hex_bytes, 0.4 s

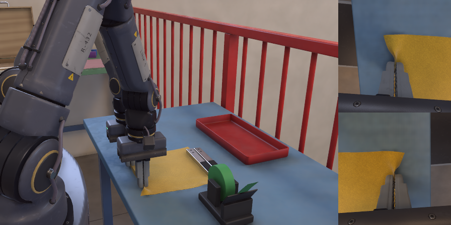R -65 460 775, 0 100 0, -94 0 -34, 2. L -109 460 884, 0 100 0, 94 0 34, 2. Base. Camera 474, 0 34 94, 100 0 0

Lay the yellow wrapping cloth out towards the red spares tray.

7FB67655A8097FF7FFFFF80099954F800800800FF3800800800
